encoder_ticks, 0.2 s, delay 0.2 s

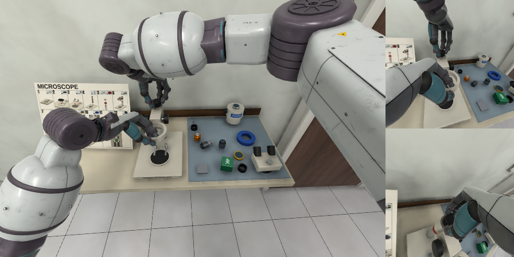R joints 130 6 -103 80 68 -96 118, 821 116 969, 1 0 -100, 72 -69 1, 28, tips 18 31 153, 34 80 155, 9 79 154. L joints 48 30 -11 129 46 -83 49, 646 121 921, 1 -57 -82, -100 -1 0, 5, tips 21 -47 153, 33 -73 154, 9 -73 154. Torso joints 395. Base. Head -3 43. Camera 232 -4 1351, 73 -4 -68, -5 -100 0
3522,2112,872,2961,2817,952,3386,28,18,31,153,34,80,155,9,79,154,2592,2394,1928,3513,2573,1100,2607,5,21,-47,153,33,-73,154,9,-73,154,395,0,0,2048,2014,2535

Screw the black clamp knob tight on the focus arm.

3530,2202,868,3064,2752,1166,3096,32,19,29,153,34,83,155,9,82,154,2592,2394,1928,3512,2574,1101,2606,0,21,-61,148,32,-64,152,9,-67,152,395,0,0,2048,2015,2535
